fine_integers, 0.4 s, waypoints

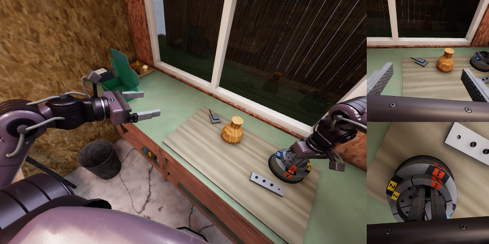R 544 -297 102, -1 0 -100, -35 94 0, 8. L 420 270 337, 79 -53 -31, -55 -84 3, 110. Base. Camera 127 28 638, 63 25 -74, 37 -93 0
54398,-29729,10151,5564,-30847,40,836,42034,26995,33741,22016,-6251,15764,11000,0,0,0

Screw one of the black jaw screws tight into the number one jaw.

54634,-29478,10077,-7829,-30421,-19,30,42057,27093,33703,22018,-6249,15764,11000,5,-3,0
